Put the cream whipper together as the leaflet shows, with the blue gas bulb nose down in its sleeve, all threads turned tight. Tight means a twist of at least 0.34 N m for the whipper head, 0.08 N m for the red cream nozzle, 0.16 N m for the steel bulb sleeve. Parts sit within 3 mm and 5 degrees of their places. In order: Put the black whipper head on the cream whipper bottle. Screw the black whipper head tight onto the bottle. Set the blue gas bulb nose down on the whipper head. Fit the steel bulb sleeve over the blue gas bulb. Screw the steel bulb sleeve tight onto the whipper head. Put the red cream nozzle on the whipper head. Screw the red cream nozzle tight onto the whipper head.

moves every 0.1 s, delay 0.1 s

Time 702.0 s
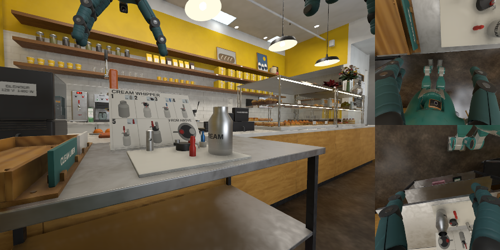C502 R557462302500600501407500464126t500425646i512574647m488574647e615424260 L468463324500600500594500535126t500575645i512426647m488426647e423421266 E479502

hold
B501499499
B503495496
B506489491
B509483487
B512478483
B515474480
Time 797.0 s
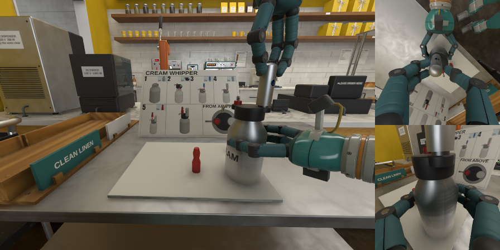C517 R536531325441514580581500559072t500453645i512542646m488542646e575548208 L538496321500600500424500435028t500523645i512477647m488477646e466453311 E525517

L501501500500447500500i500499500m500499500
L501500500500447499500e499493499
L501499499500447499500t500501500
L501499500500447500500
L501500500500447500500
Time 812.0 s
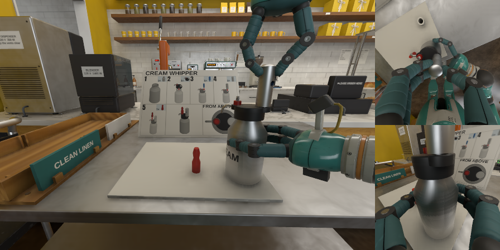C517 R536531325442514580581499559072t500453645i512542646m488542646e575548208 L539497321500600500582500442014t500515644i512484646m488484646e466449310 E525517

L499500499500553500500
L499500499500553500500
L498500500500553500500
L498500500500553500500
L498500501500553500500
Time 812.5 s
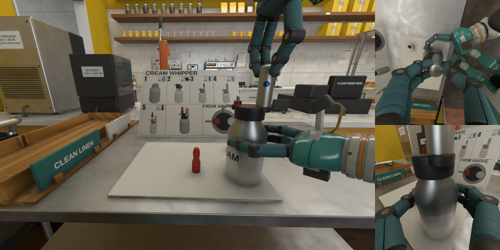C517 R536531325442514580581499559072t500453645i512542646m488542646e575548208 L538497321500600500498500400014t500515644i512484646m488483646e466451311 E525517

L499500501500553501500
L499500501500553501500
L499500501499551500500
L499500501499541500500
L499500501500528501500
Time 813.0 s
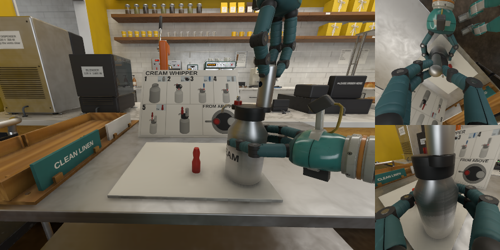C517 R536531325442514580581500559072t500453645i512542646m488542646e575548208 L538497321500600500417500445014t500515644i512484646m488483646e465454312 E525517

L500500500500515501500
hold
L500499500500501500500
hold
Lt500475487i500520492m500521491
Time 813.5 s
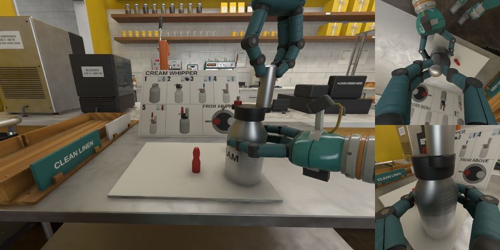C517 R536531325442514580581500559072t500453645i512542646m488542646e575548208 L538497321500600500405500469014t500515644i512484646m488483646e466454312 E525517

L500499500500499500500t500491497i500507498m500508498
Lt500501500i500499500m500499500
Lt500502500i500498500m500498500
L500500500500498500500t500503500i500497500m500497500
L500500500500492500500t500503500i500497500m500496500
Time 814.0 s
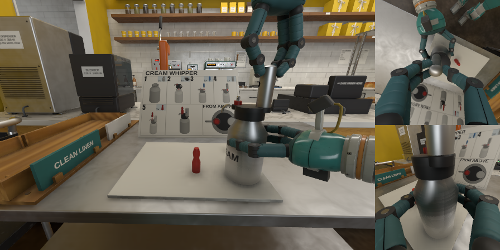C517 R536531325442514580581500559072t500453645i512542646m488542646e575548208 L538497321500600500405500468019t500517645i512481646m488481647e465454312 E525517

L500500500500483500500t500507500i500494500m500494500
L500500500500470500500i500493500
L500500499500458500500t500505500i500496500m500497500e500494499
L500500499500453500500i500499500
L501500499500451500500i500501500
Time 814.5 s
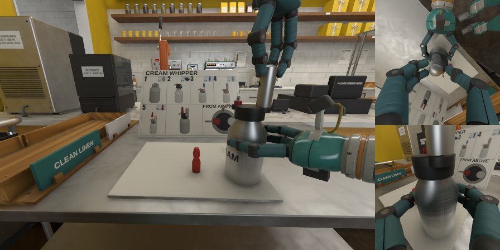C517 R536531325441514580581500559072t500453645i512542646m488542646e575548208 L538497321500600500427500432032t500524645i512474646m488475647e465453311 E525517

L501501500500451500500
L501500500500451499500
L501500500500451499500
L501500500500451500500
L501500500500450500500
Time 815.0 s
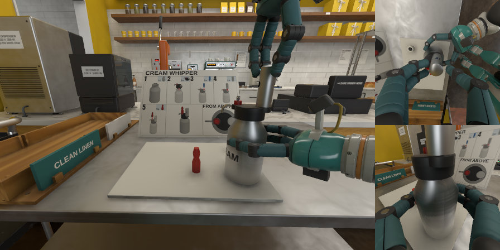C517 R536531325441514580581500559072t500453645i512542646m488542646e575548208 L538497321500600500508500400033t500525645i512475646m488475647e465451311 E525517

Rt500542490i500467492 L501500500500450500500
L500500500500452500500
L501500500500454499500
L501500501500463499500e499493498
L500500501500475500500
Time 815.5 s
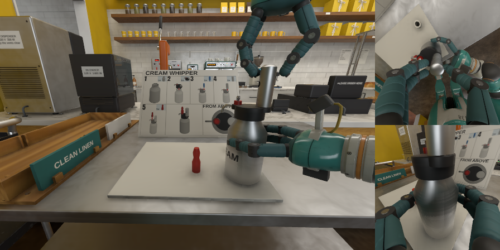C517 R536531325441514580581500559072t500453645i512542646m488542646e575548208 L539497321500600500583500444033t500525645i512475646m488475647e466449310 E525517

L500499500500487500500
hold
hold
hold
L500500501500499500500t500496500i500505500m500505500
hold
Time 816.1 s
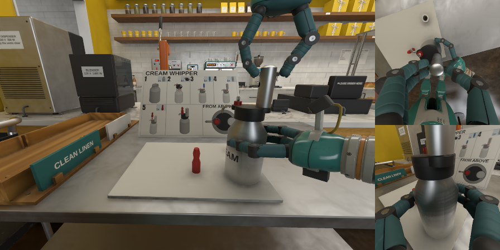C517 R536532327441514579580500560072t500453645i512542646m488542646e576549210 L539498323500600500594500466033t500525645i512475646m488475647e466449311 E525517

Lt500496500m500505500
Lt500496500i500505500m500505500
Lt500496500i500505500m500505500
Lt500496500m500505500
Lt500501500i500499500m500505500
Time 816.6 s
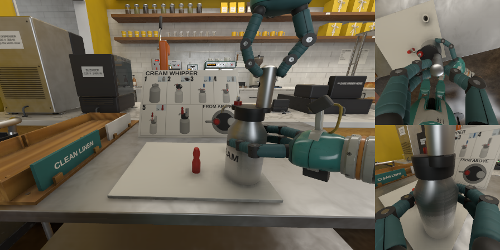C517 R536532327441514579580500560072t500453645i512542646m488542646e576549210 L539498323500600500594500467021t500520645i512481647m488482647e466449311 E525517

Lt500499500i500501500m500501500
Lt500486495i500511496m500510496
L500500500500502500500t500475488i500520492m500518492
L500500499500510500500t500478490i500518493m500517493
L500500499500520500500t500476488i500520492m500519492
L499500499500534500500
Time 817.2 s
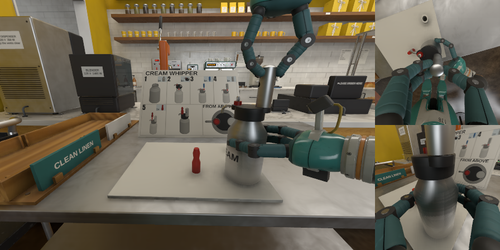C517 R536532327441514579580500560072t500453645i512542646m488542646e576549210 L539498323500600500592500461016t500517645i512483646m488485646e466449311 E525517

L499500499500545500500t500476488
L499500499500550500500t500475487i500520491m500519491
L499500499500551501500
L499500500500551501500t500474487i500521491m500520491
L499500500500552500500t500474486i500522490m500521490
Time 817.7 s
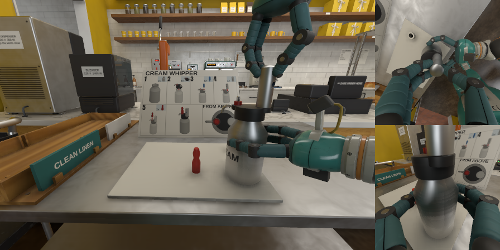C517 R536532327441514580580499560072t500453645i512542646m488542646e576549210 L539498323500600500537500407015t500517645i512484646m488485646e466451312 E525517

L498500500499551500500t500473486
L498500500499551500500t500473485i500523490m500522490
L499500500500552500500t500471484i500524489m500523489
L499500500500549500500t500468481i500526487m500526487
L499499500500539501500
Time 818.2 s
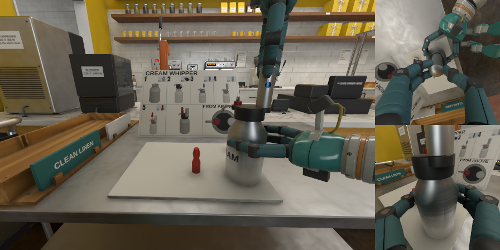C517 R536532327441514580580499559072t500453645i512541646m488542646e576549210 L539498323500600500446500416014t500516644i512484646m488486646e466454313 E525517

L499499500500528501500i500527487
L500499500499516500500t500469482
hold
hold
hold
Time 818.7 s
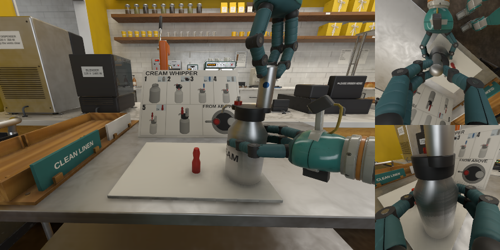C517 R536532327442514580581500559072t500453645i512541646m488542646e576549210 L538498323500600500416500446014t500516644i512484646m488487646e466455313 E525517

Lt500483493i500514495m500513495
L499499499500500501500t500499500i500501500m500501500
Lt500502500i500499500m500499500
Lt500503500i500498500m500497500
L500500500t500503499i500498499m500496499
Lt500507500i500495500m500491500
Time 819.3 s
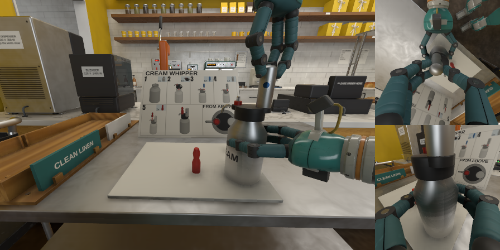C517 R536532327441514580581500559072t500453645i512541646m488542646e576549210 L538498323500600500416500445019t500519645i512481647m488485646e466454313 E525517

L500497500t500506501i500494500m500490500
L500492500m500490500
L500483500500497499500i500498500m500496500
L500475500500491499500t500501500m500500501
L499465500500481500500t500501500e503473491
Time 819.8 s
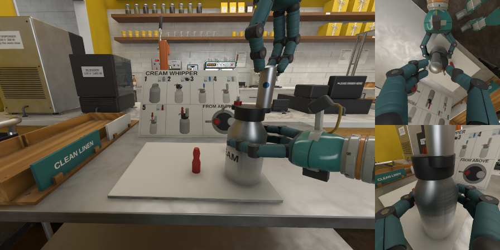C517 R536532327441514579580500560072t500453645i512541646m488542646e576549210 L538494323500600500417500444034t500525645i512475647m488473646e466453312 E525517

L499457500500471501500e504463486
L497451501500463500500m500501500e503458482
L493450501500458500500e502463482
L486453503501456500500e495465483
L480467505500456500500e487474489
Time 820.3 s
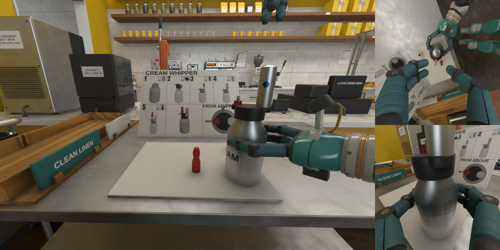C517 R536531325441514580581500559072t500453645i512541646m488542646e575548208 L536470322500600500458500409034t500526645i512475646m488475647e467433303 E525517

L474486506500457499500
L470506507500456500500
L470529508500456500500
L474540507500456500500
L477547505500456500500
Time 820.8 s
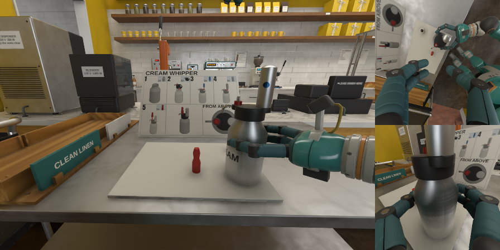C517 R536531325441514580581500559072t500453645i512541646m488542646e575548208 L523467325500600500538500407034t500526645i512475646m488475647e454427304 E525517

L481549505500456500500e474509507
L483550504500456500500e479513508
L485550504500456500500
L487550504500456499500
L489550503500456499500
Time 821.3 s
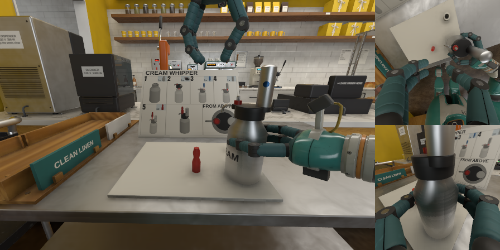C517 R536531325441514580581500559072t500453645i512541646m488542646e575548208 L512493328499600500593501464034t500526645i512475646m488475647e440434309 E525517

L491551502500456500500
L492551502500457500500e498512505
L494548501500459500500
L496543501500463500500
L498531501500473500500
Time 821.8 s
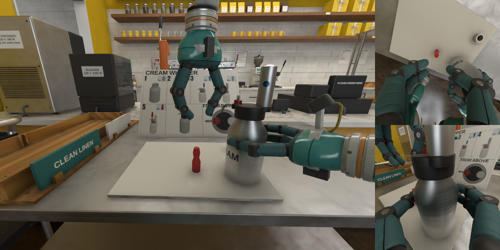C517 R536531325441514580581500559072t500453645i512541646m488542646e575548208 L507520329499600500591501542034t500526645i512475646m488475647e437442312 E525517

L499519501500483499500
L499509500500492499500
hold
L500500500
hold
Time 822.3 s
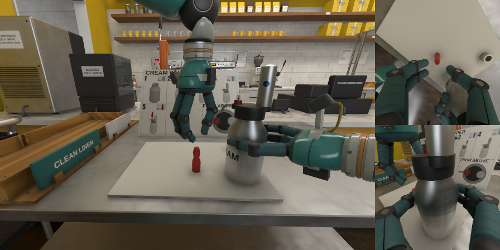C517 R536531325441514580581500559072t500453645i512541646m488542646e575548208 L507530329500600500575500566034t500526645i512475646m488475647e438445313 E525517

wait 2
L501503500
L501508500
L501514500
L502517500
L501518500
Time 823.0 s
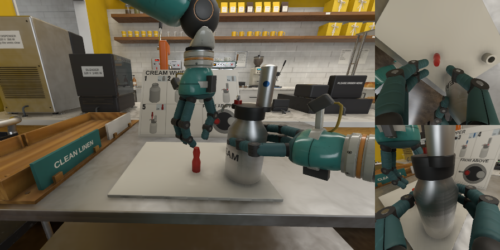C517 R536531325441514580581500559072t500453645i512541646m488542646e575548208 L507534329500600499575500566034t500526645i512475646m488475647e439447314 E525517

L500515500
L500510500
L500506500
L500503500
hold
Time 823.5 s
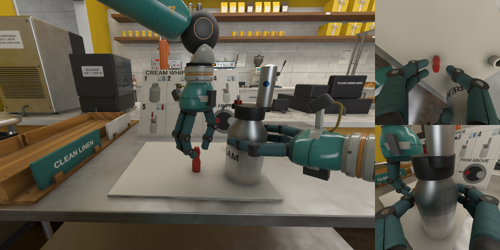C517 R536531325441514580581500559072t500453645i512541646m488542646e575548208 L507540329500600499575500566034t500526645i512475646m488475647e440450315 E525517

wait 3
L500500500501499500500t500495500i500505500m500506500
L499501500
L499501500500499500500m500506500
Lt500495500i500505500m500506500
Lt500495500i500505500m500506500
